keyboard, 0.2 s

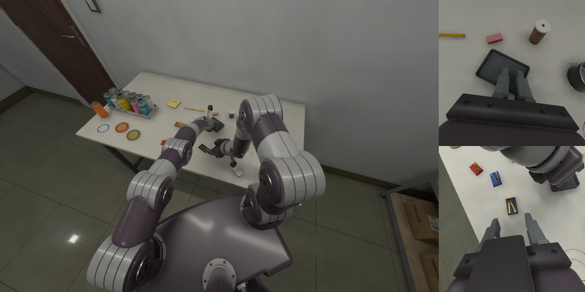R -36 696 445, -53 70 47, 67 1 74, 56. L -23 744 655, 29 73 62, 91 0 -42, 17. Camera 1586, 0 84 55, 100 0 0

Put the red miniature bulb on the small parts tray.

L> a4 r35 s8 z39
